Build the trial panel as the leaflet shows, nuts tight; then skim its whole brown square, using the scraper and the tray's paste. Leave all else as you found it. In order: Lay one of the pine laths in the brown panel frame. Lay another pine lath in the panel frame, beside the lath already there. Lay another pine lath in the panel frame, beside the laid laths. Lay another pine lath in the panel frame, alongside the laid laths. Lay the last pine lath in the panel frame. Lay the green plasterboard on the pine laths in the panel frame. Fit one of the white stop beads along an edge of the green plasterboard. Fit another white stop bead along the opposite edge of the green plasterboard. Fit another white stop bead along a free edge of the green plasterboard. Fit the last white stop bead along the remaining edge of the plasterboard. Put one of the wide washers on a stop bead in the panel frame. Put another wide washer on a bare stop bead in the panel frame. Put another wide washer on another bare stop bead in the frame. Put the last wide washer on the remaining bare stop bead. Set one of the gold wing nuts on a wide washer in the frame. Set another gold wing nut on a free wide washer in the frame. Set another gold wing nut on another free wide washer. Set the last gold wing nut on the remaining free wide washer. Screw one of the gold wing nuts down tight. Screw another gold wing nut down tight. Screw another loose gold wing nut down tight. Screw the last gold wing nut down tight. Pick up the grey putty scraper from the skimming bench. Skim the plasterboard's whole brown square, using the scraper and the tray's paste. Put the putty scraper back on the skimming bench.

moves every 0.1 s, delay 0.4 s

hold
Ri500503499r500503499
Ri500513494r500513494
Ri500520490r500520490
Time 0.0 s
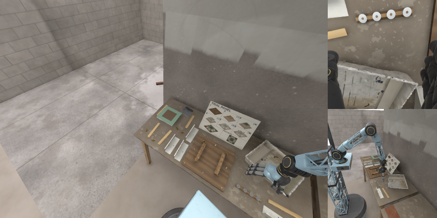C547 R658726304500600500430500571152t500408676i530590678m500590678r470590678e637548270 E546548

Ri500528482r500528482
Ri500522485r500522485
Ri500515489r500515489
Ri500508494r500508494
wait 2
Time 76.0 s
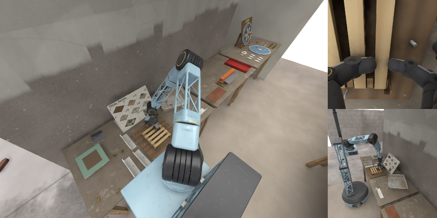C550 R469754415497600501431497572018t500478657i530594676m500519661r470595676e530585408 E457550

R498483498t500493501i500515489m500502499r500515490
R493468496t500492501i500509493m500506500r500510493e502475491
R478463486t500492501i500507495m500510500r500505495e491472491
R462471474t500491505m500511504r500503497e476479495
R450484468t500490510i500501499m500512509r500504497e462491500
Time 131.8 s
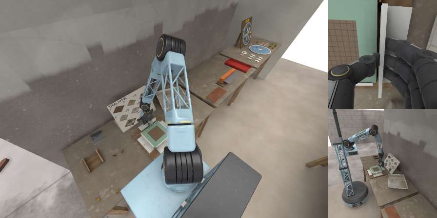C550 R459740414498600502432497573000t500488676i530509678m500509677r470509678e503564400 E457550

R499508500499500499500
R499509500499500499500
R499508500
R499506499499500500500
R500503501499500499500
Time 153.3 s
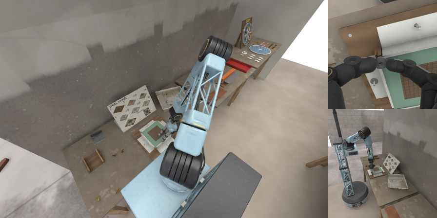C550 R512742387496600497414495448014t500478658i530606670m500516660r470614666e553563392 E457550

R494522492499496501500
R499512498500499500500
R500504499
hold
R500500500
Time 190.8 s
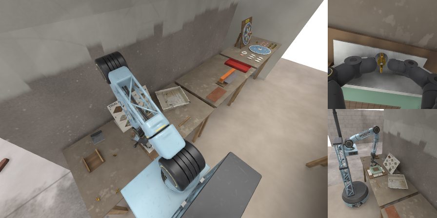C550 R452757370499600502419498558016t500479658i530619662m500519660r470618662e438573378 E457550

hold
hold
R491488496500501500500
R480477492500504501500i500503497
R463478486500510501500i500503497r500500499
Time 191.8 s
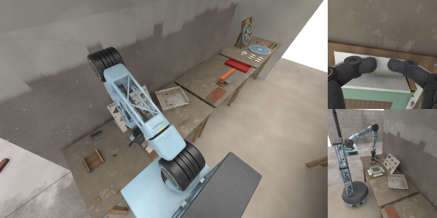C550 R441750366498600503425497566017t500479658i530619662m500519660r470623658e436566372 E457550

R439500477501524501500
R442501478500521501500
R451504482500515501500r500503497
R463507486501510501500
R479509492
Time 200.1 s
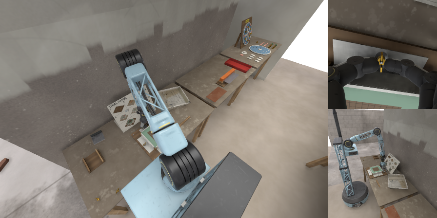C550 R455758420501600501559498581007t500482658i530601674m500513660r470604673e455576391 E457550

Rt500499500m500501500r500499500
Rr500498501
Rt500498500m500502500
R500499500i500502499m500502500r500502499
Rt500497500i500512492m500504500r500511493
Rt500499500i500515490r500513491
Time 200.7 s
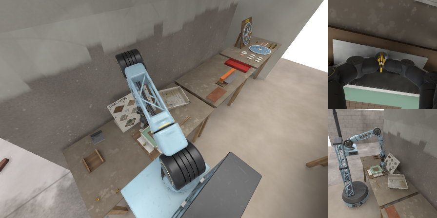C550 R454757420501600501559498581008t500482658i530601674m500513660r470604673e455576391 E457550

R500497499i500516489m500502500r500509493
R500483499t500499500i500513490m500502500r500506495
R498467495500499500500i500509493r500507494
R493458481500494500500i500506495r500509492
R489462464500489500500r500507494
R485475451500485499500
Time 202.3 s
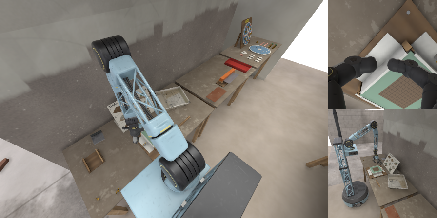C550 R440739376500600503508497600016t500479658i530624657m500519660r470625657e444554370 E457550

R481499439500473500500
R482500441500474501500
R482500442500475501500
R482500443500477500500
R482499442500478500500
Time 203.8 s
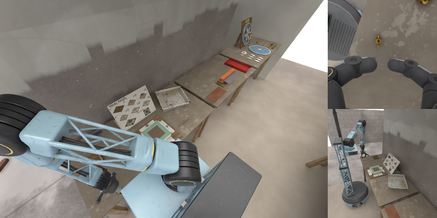C550 R411746285496600502407496537016t500479658i530624657m500519660r470625657e401564291 E457550

hold
hold
R503506501500512500500
R504512501500523500500
R504516501500526500500e492520515
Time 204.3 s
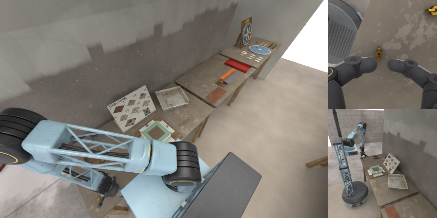C550 R411752283495600501407495536016t500479658i530624657m500519660r470625657e399569291 E457550

R503517501501523500500e492521514
R503518501501514500500e492521511
R501516500e494519506
R500510500e496511503
Re499505501
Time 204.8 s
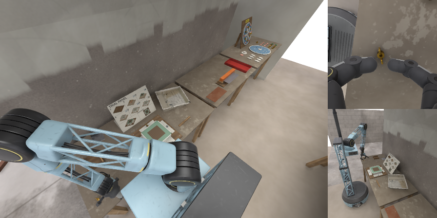C550 R412758284496600503421495562016t500479658i530624657m500519660r470625657e396576296 E457550

hold
hold
Rt500502500m500498500
Rt500505500m500495500
Rm500495500
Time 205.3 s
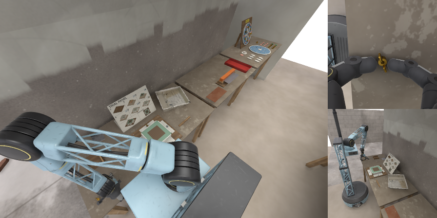C550 R413763284496600504427495568016t500479658i530624657m500519660r470625657e394581297 E457550

Rt500505500m500494500
Rt500504500m500494500
Rt500504500m500494500
Rt500500499i500499501m500497498r500499501
Rt500502497i500495504m500495496r500493506
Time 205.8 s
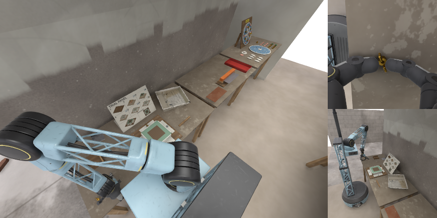C550 R413763284496600504427494568007t500483658i530624657m500514660r470625657e394581297 E457550

Ri500493506
Rt500504498i500493506m500493497r500492506
Ri500492506r500492506
R500499500i500492506r500492506
Ri500493505r500492505
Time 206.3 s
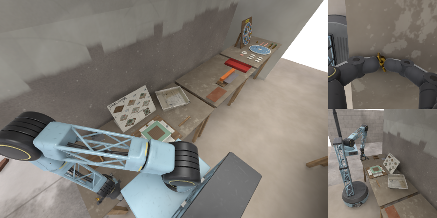C550 R413763284496600504427494568006t500483658i530620661m500513660r470620661e394581297 E457550

Ri500493505r500492505
Rr500492505
Rr500492505
hold
hold
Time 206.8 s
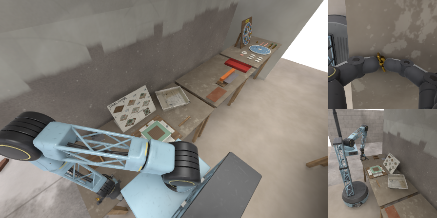C550 R413763284496600504427494568006t500483659i530610669m500512661r470608669e394581297 E457550

R500498500
R501494500
R501484500
R502472501
R508459508500495500500
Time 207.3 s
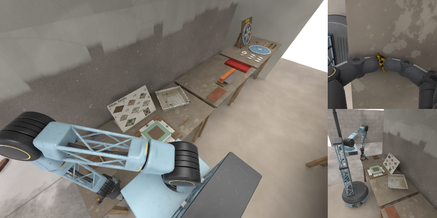C550 R413762284496600504427494568006t500483659i530607671m500512661r470601674e394580297 E457550

R518454517500490500500
R531464531500485500500
R540480542500480499500
R538492549500476499500
R529498553500474500500
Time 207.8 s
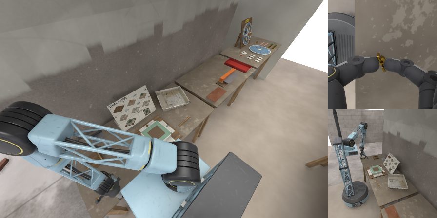C550 R415749286496600504423494564006t500483659i530607671m500512661r470601674e399569297 E457550

R524500557501472500500
R524500562501471499500
R529500566501470499500
R537500568501470499500
R548500566501470500500
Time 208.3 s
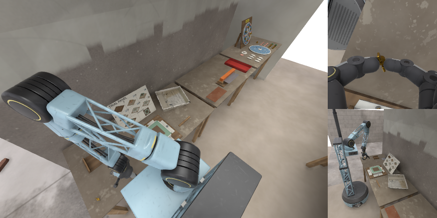C550 R432741309494600502404494529006t500483659i530607671m500512661r470601674e407560318 E457550

R556500561501469500500e525510552
R563500553501470500500e523514547
R567500546501471500500e521518543
R568500536501473499500e519521538
R567501528501475499500e517526535
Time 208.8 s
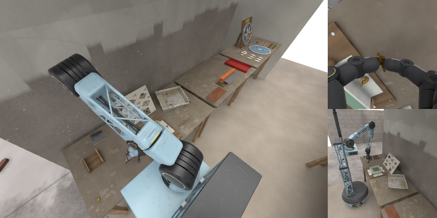C550 R451741343494600500404494474006t500483659i530607671m500512661r470601674e418561346 E457550

R562503520501478499500e513530531
R556507516501481500500e511536530
R540518515501487500500
R524526514501493499500
R509523509
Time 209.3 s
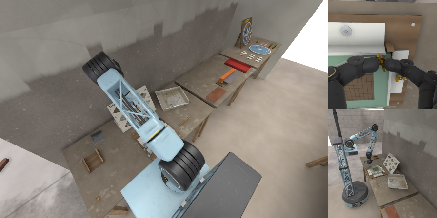C550 R485741363494600497428494431006t500483659i530607671m500512661r470600674e431571369 E457550

R502513503
R500504500500499500500
hold
hold
R499500500
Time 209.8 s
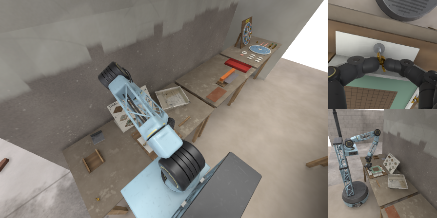C550 R500751369495600497441495420006t500483659i530607671m500512661r470600674e435590382 E457550

hold
hold
hold
hold
hold
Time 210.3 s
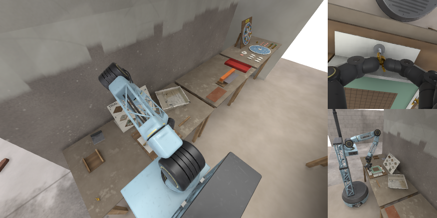C550 R500751369495600497442494419006t500483659i530607671m500512661r470600674e434590382 E457550

R503503499
R505505499
R505505499
R502503500
R500502500
R500501500
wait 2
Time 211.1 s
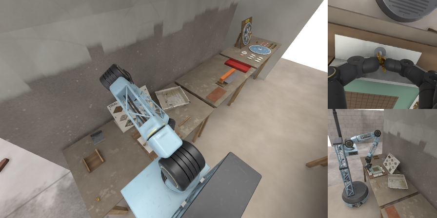C550 R502753369495600497442494419006t500483659i530607671m500512661r470600674e435593383 E457550

hold
R500501500501500500500
R501501499501500499500
R501503499501500499500
R500504500
R500506500
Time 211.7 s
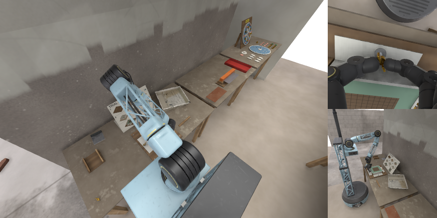C550 R502754369495600497441495419006t500483659i530607671m500512661r470600674e434594383 E457550

R500507500
R500506500
R500505499
hold
hold
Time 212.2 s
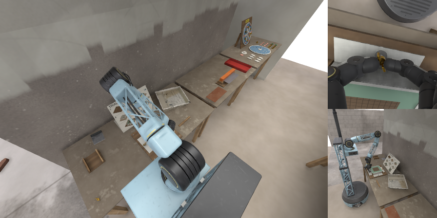C550 R502756369496600498441496419006t500483659i530607671m500512661r470600674e433596383 E457550

hold
Rt500503499m500497499
R500499500t500500499m500499500
Rt500499500m500501500
hold
Rt500498500m500502500
Rt500497500i500504497m500504500r500506497
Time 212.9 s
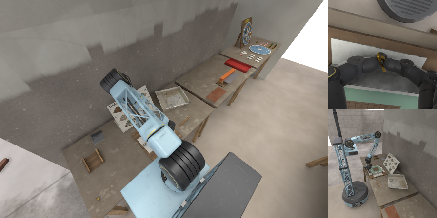C550 R502757369496600498442496419006t500483659i530607671m500512661r470600674e433599383 E457550

Ri500511492m500504499r500515491
Rt500499499i500511492r500516490
Ri500512491r500516488
Rt500501499i500509493r500511491
Ri500506494r500505496
R500499500r500505496
Ri500503497r500504497
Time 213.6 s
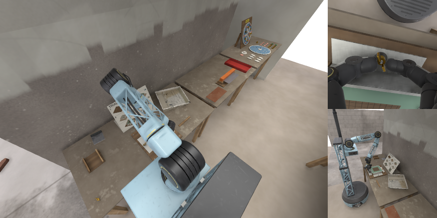C550 R502757369496600498441496419013t500480658i530616664m500516660r470615666e433598383 E457550

Ri500503497
Ri500503497
Ri500503497
Ri500503497
R499491498t500498500i500506494m500502500
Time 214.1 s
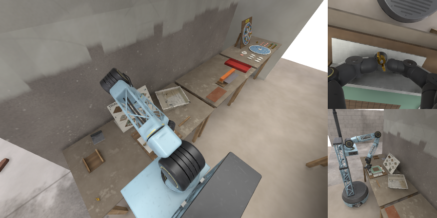C550 R502757369496600498441496419013t500481658i530620661m500517660r470622659e433598383 E457550

R495474495
R483467490500499500500
R465472483
R450484478500498500500
R441493476500497500500i500506495
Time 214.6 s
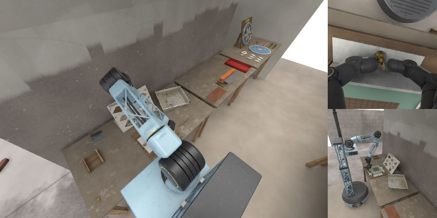C550 R502754368496600498441496419014t500480658i530618662m500518660r470624657e433597382 E457550

R439498473499497500500
R438500468499497500500i500503497e469481445
R440500461499496500500i500503497
R443500454500496500500
R448499449500496500500i500502498
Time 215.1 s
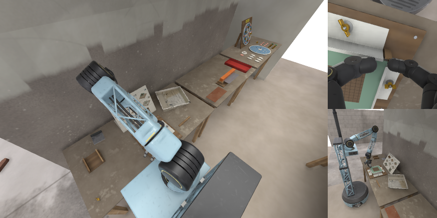C550 R480744358496600498444496417016t500479658i530621661m500519660r470624657e422578365 E457550

R455499446499496501500
R460499446499496501500
R465500447499495500500
R463500450499495500500
R457500455499496500500
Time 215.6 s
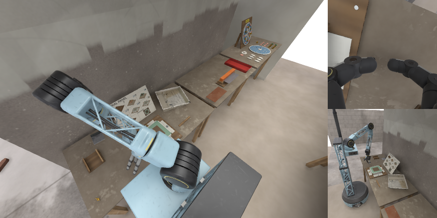C550 R450744336497600497450496414017t500479658i530625657m500519660r470624657e407570333 E457550

R451500459499496500500
R449499460499496500500
R449499459499496501500
R449499459499496501500
R449499459499496500500
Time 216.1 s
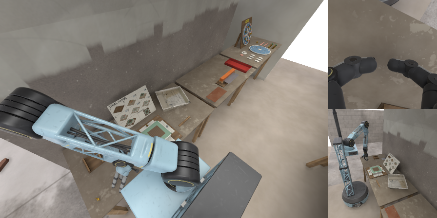C550 R429744310498600496456496410017t500479658i530625657m500519660r470624657e402564305 E457550

R449499460499497500500
R450501460499497500500
R451503460
R458510466500498500500
R469519476
